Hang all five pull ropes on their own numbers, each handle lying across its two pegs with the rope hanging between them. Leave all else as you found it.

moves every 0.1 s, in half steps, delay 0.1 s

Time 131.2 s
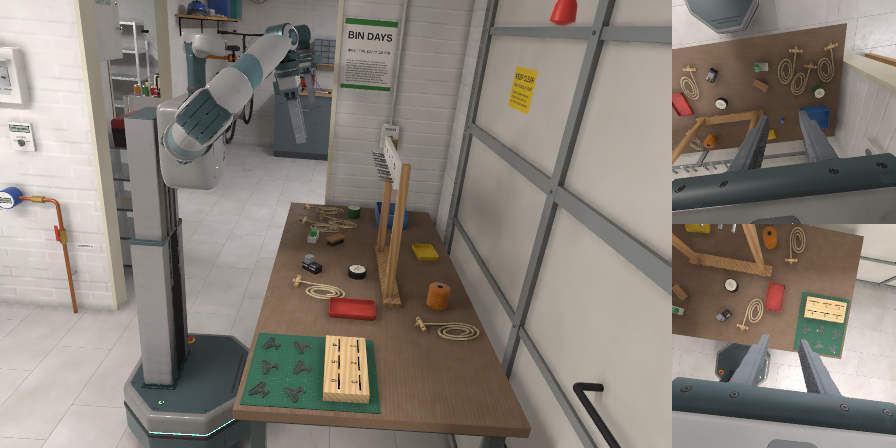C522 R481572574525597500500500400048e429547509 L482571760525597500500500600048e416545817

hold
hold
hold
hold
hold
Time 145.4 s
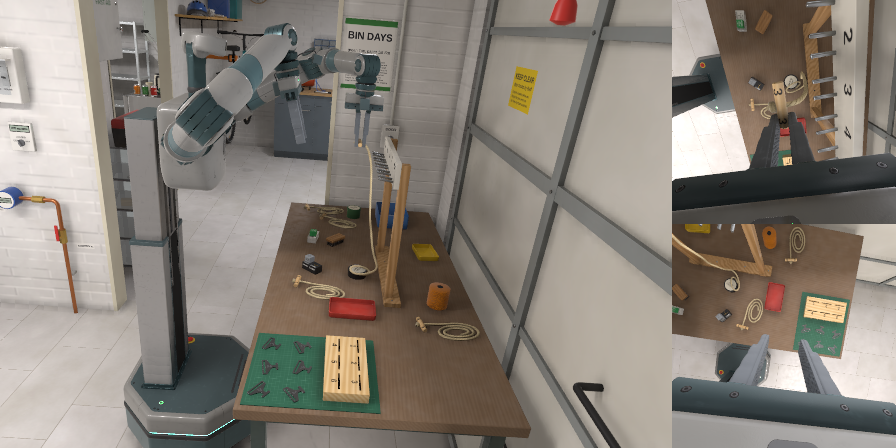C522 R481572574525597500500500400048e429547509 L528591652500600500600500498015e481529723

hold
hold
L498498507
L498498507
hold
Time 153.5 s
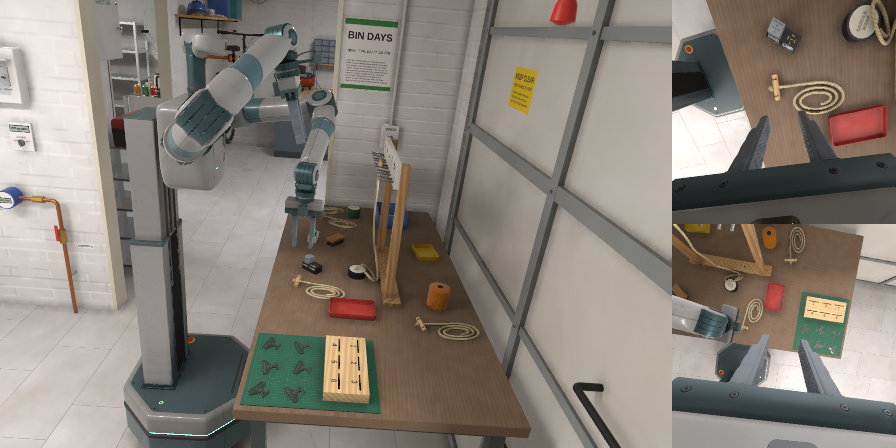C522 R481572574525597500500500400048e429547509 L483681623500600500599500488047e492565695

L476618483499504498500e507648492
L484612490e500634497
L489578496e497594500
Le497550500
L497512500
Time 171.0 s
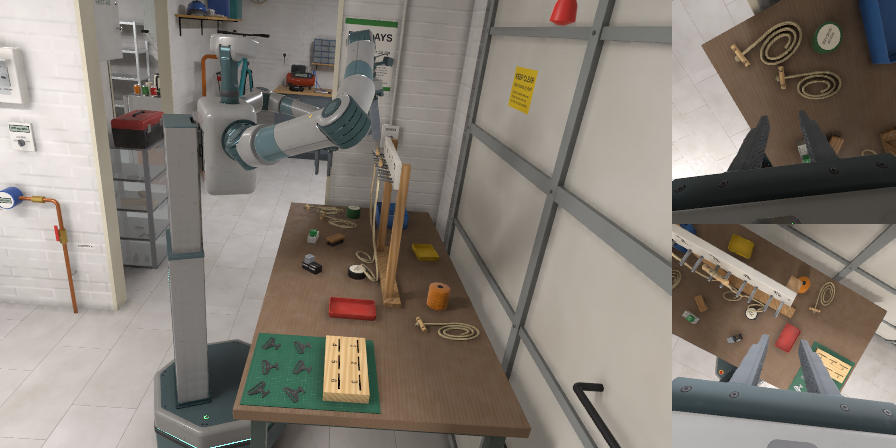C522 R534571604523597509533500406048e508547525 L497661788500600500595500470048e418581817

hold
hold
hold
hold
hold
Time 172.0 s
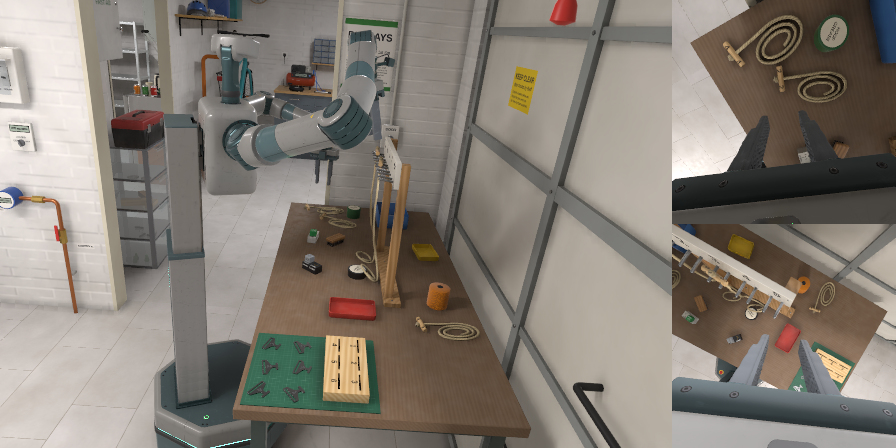C522 R535572604523597509533500406048e508547525 L498672788500600500595500470048e420586816

L502622496e535544490
L502618496
L500608497
L499576498
hold
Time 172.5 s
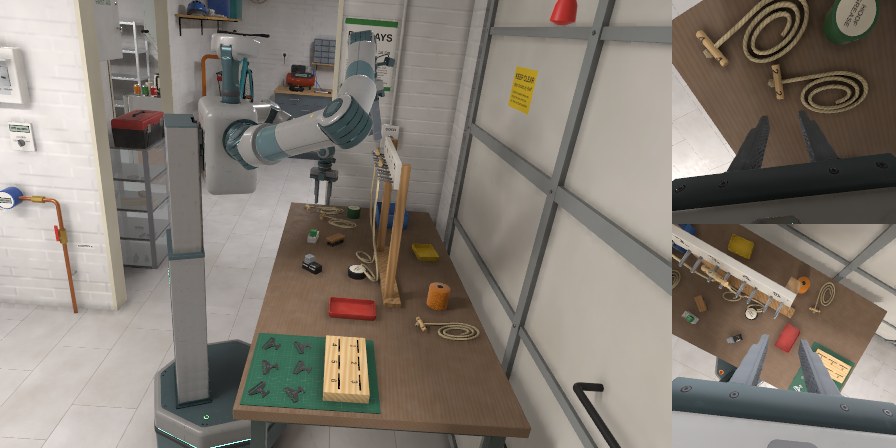C522 R535572604523597509533500406048e508547525 L499700787499600500595500469048e426596815

hold
L497500500
hold
hold
L500532523
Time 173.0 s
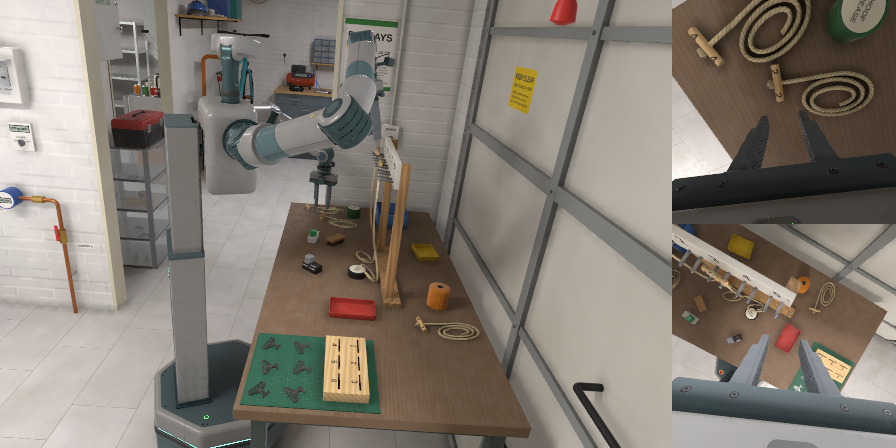C522 R535572604523597509533500406048e508547525 L499703788500600500595500469048e427598814

L503562542
L501580543
L501576530502500499500
L500560513
L498542504
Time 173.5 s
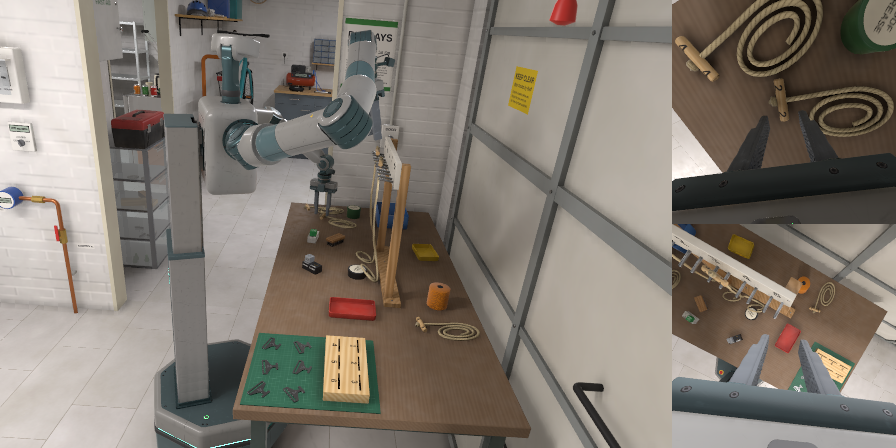C522 R535572604523597509533500406048e508547525 L500716794500600500595500469048e429603813

L498524501
hold
L500504500
hold
hold
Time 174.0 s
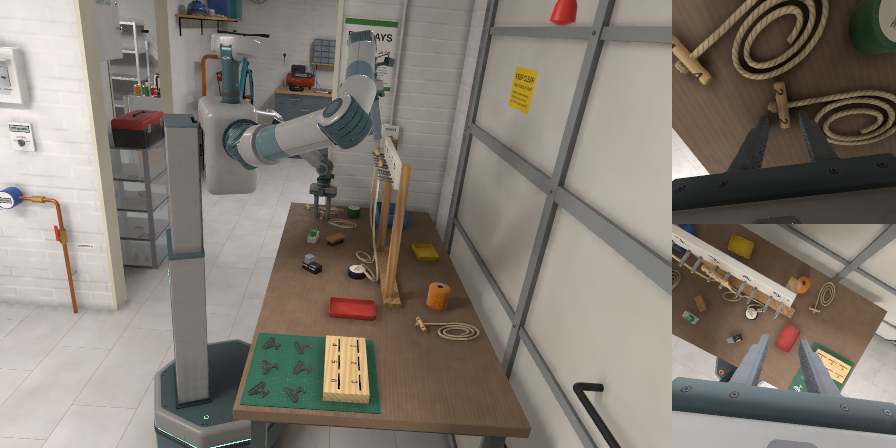C522 R535572604523597509533500406048e508547525 L500721794500600500595500469048e430607812

L499498498500500500460
L499498498500500500460
L499498498500500500460
hold
hold
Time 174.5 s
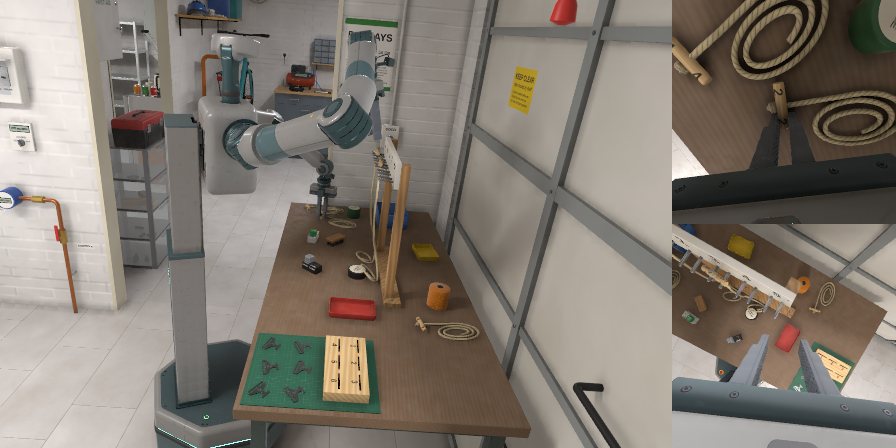C522 R535572604523597509533500406048e508547525 L500721794500600500595500469015e430607812

hold
L497452500e493472508
L497406497e481448515
L499370496500498500500
L501362492
L504360489498496501500
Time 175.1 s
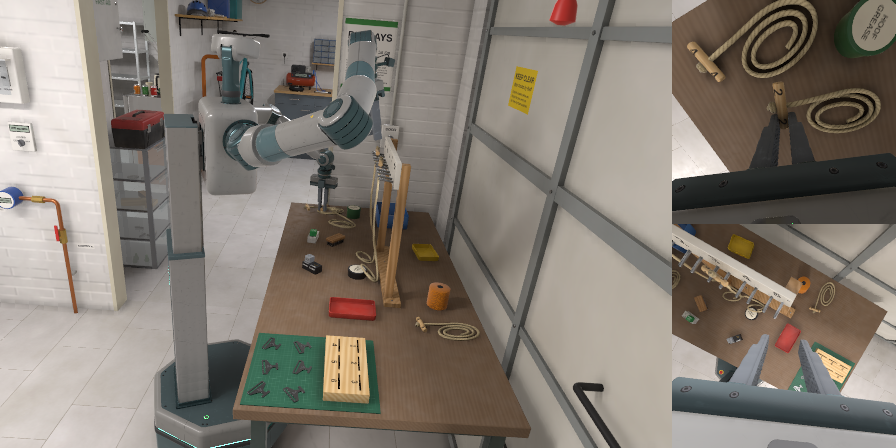C522 R535572604523597509533500406048e508547525 L500709794501600501595499470015e427600814

L508360488498496501500
L510362487500496503500e494446505
L511362486501496502500e500444503
L509360485501496502500e500442500
L509360485500494500500e500448500
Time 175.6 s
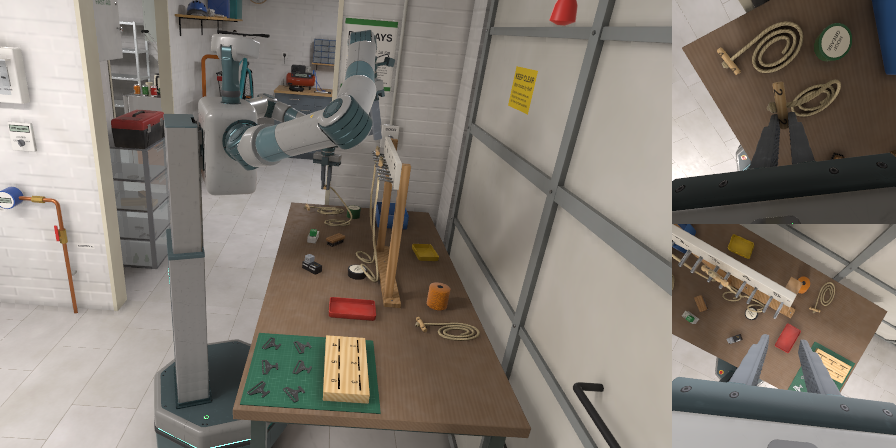C522 R535572604523597509533500406048e508547525 L502680792501600500596500472015e423588816

L509360485498494501500e507446497
L509362485
L510362487498496501500
L511362486500496500500
L511360486500494500500
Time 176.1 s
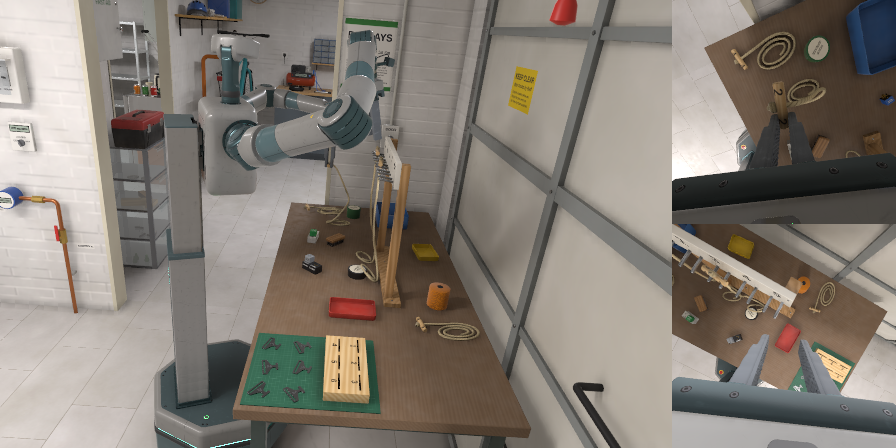C522 R535572604523597509533500406048e508547525 L505648789500600500597500476015e423577815

L509360485e523442487
L509360485501496502500e526438484
L509362485501496502500e526436481
L510362484500494500500e529438479
L509362485500494500500e530438476
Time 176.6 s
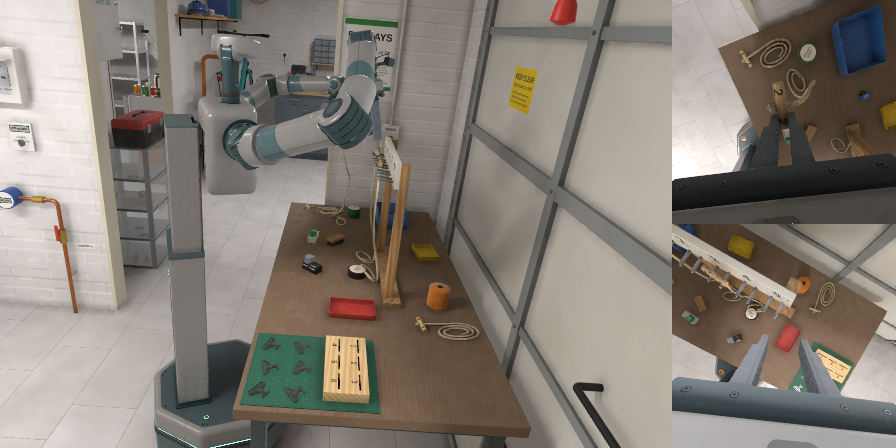C522 R535571604523597509533500406048e508547525 L507622786500600500598500479015e427565813

L509360482e533436474
L509362480500496500500e530424468
L509366467500496500500e529410459
L508372452500494500500e525398451
L508384430500494500500e527404447
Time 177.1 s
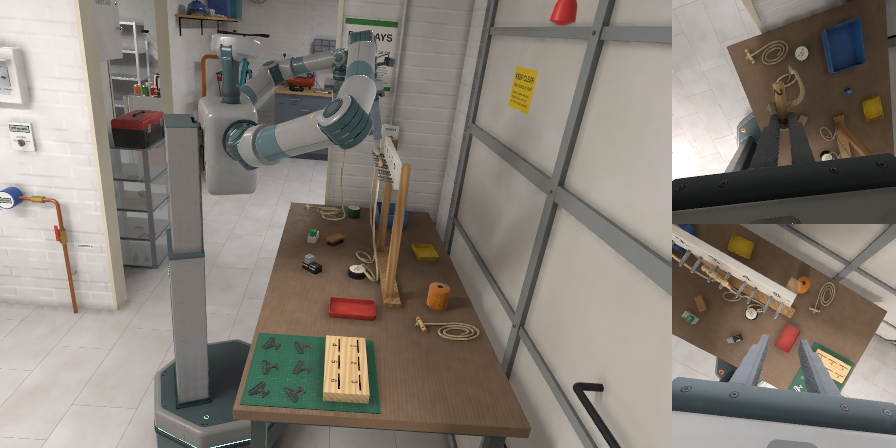C522 R535572604523597509533500406048e508547525 L510590781500600500599500483015e432550807

L507402407500494500500e529408443
L506430387500494500500e530416442
L504452374500494500500e532430444
L501474368500494500500e538446449
L500488364e542460450
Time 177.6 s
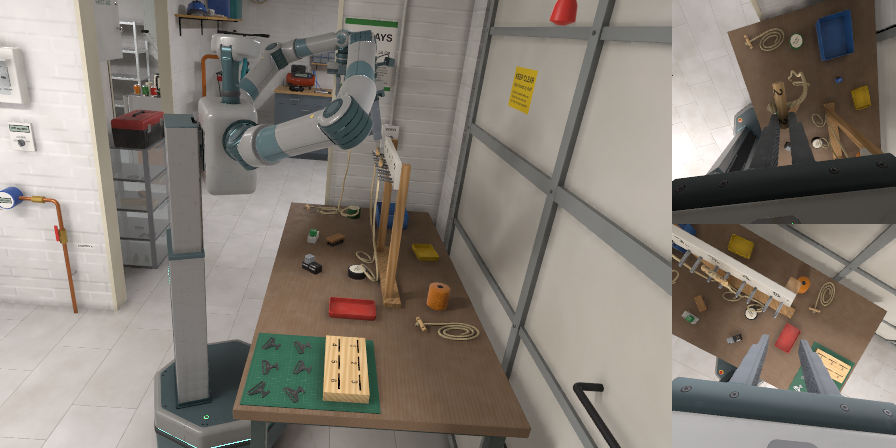C522 R535572604523597509533500406048e508547525 L512573760500600501599500488015e437531796

L499498362500496500500e547464450
L499502362499496498500e549466445
L498502360497496500500e550466441
L499502362497496500500e551466436
L498502360498496501500e554466430
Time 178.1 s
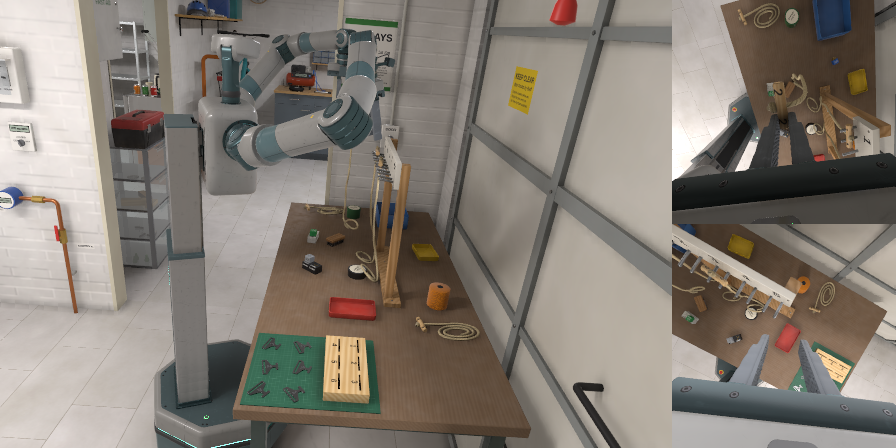C522 R535572604523597509533500406048e508547525 L512573734500600501600500490015e445522784

L499502362497496500500
L499502362499496498500
L498502363499496498500
L499504365500496500500
L503506367498496501500
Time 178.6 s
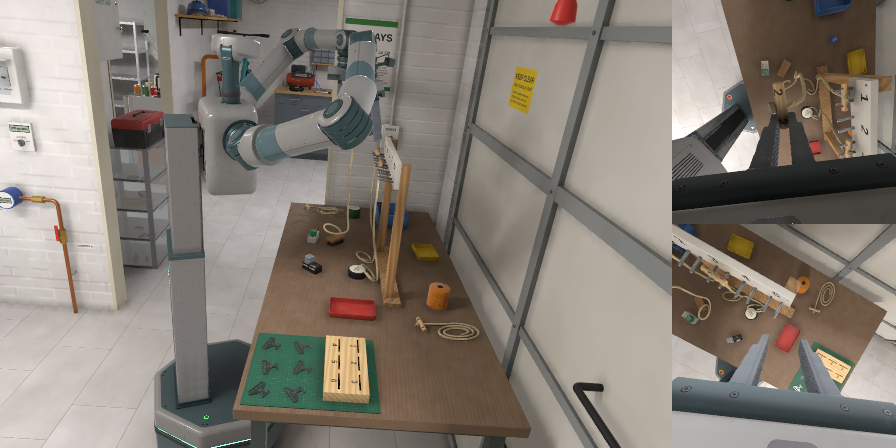C522 R535572604523597509533500406048e508547525 L512574701500600501600500494015e457515768

L512518372497496500500e560490405
L525528382497496500500e558496407
L542546402499496498500
L556558426
L566570454
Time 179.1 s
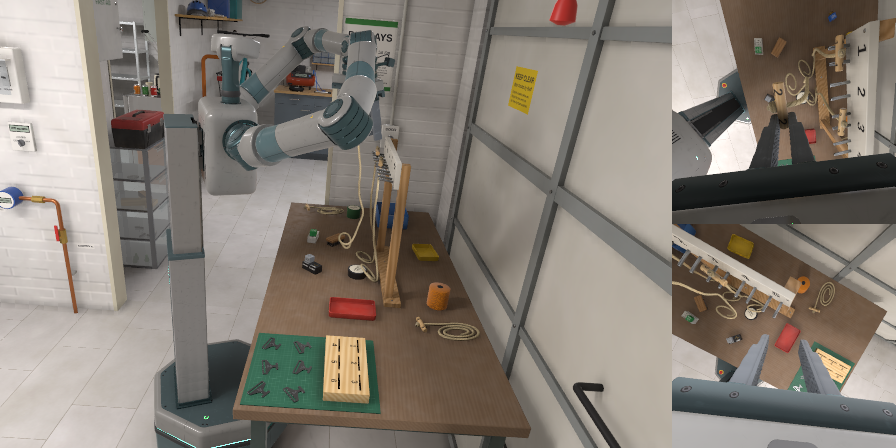C522 R535572604523597509533500406048e508547525 L517580676499600501600501497015e469513748

L569572478e556546465
L549552494
L524526498
hold
L496500501
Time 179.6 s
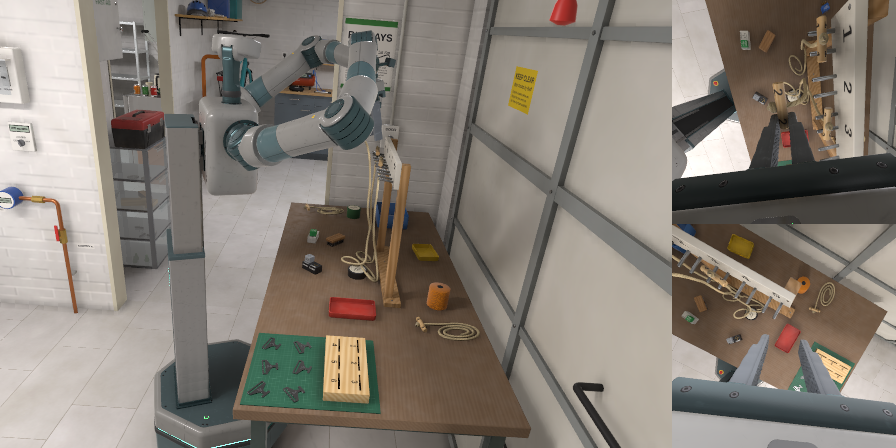C522 R535572604523597509533500406048e508547525 L529591672500600500600500497015e479520741

hold
hold
hold
hold
L498498504
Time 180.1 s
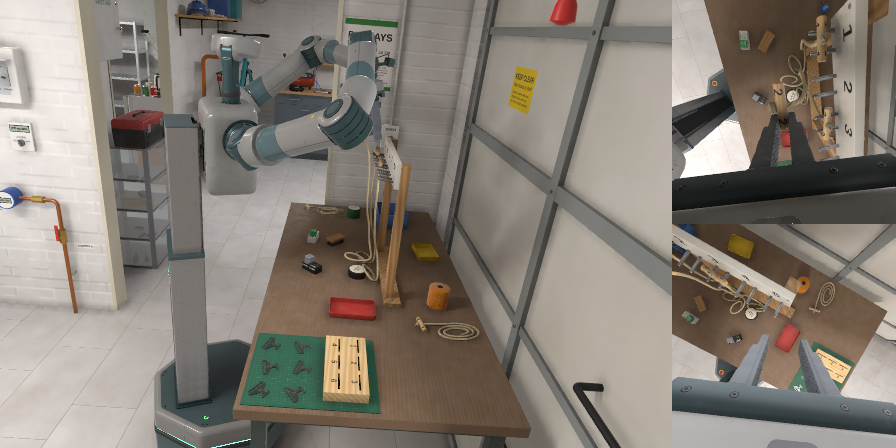C522 R535572604523597509533501406048e508547525 L529591672500600500600500497015e479520741

L497498505
hold
hold
hold
hold
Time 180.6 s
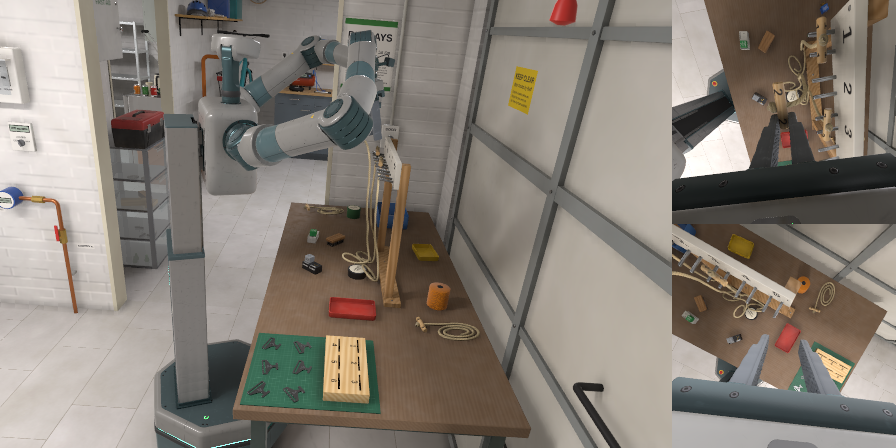C522 R535572604523597509533500406048e508547525 L529591672500600500600500497015e479520741

hold
hold
hold
hold
hold
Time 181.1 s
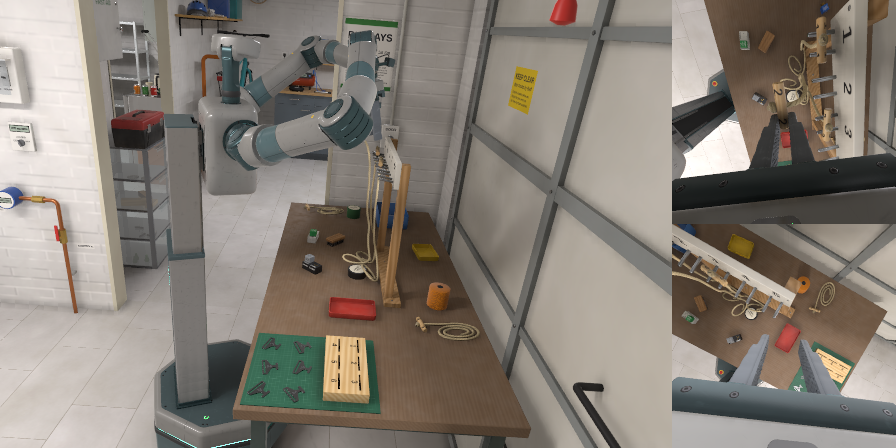C522 R535572604523597509533501406048e508547525 L529591672500600500600500497015e479520741

hold
hold
hold
hold
hold
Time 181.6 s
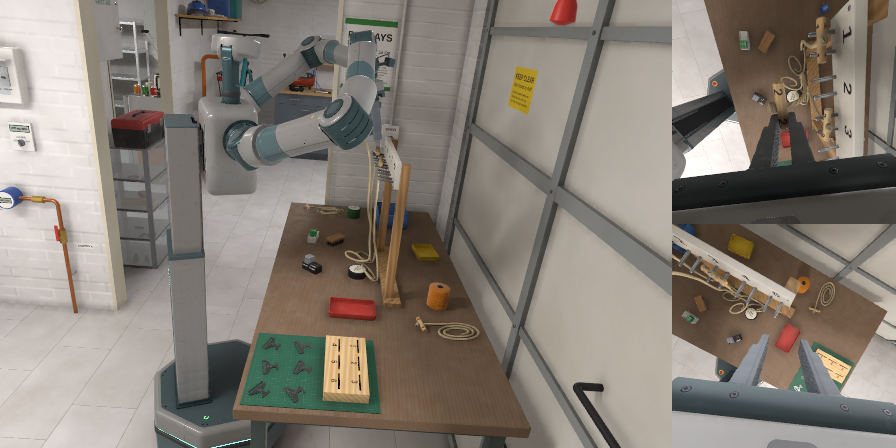C522 R535572604523597509533500406048e508547525 L529591672500600500600500497015e479520741

hold
hold
hold
hold
hold
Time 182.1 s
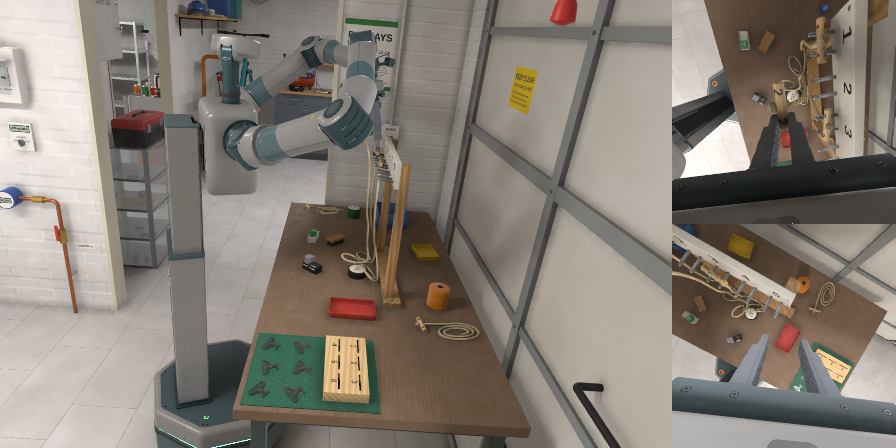C522 R535572604523597509533500406048e508547525 L529591672500600500600500497015e479520741

hold
hold
hold
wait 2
L529524505500484500500
L563550508500472500500
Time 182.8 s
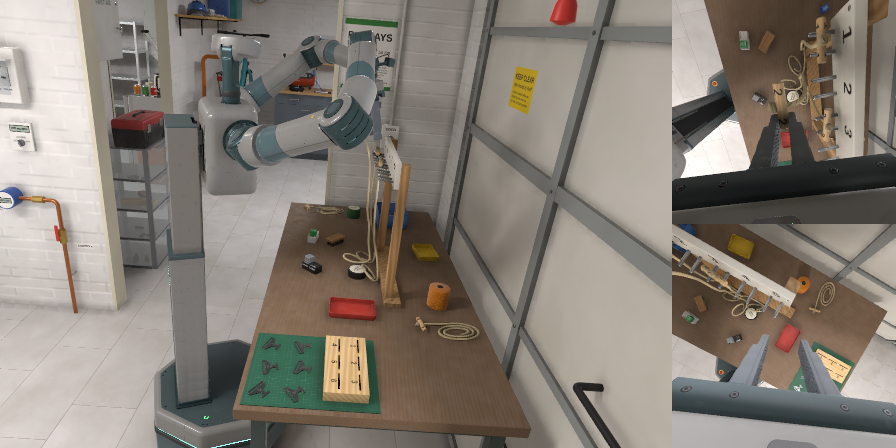C522 R535572604523597509533500406048e508547525 L529591672500600500600500497015e479520741

L586566508498474501500e549550468
L589562505499484498500
L574550502
L552540501
L530528502
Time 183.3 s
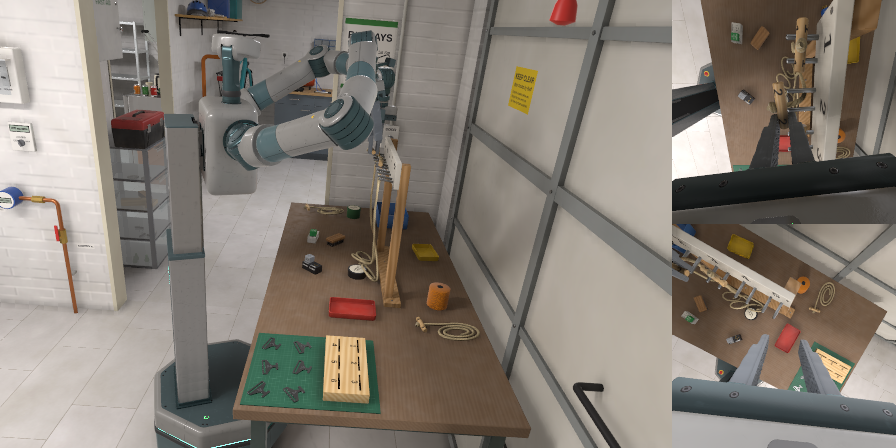C522 R535572604523597509533500406048e508547525 L544603673499600500599501511015e487529736

L515520503
L504512502
L501508502500500500510
L498504501500500500507
hold
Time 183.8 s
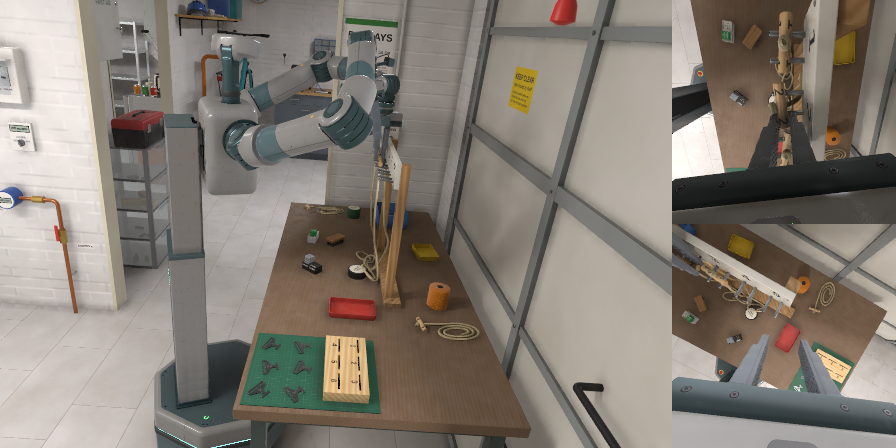C522 R535572604523597509533500406048e508547525 L549607673500600500599500511025e490533735

hold
hold
hold
hold
hold
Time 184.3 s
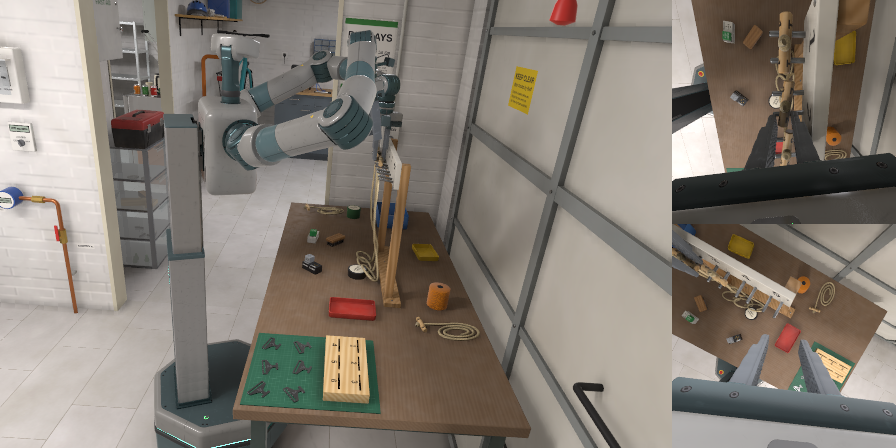C522 R535572604523597509533500406048e508547525 L549607673500600500599500511022e490533734

hold
hold
hold
hold
hold
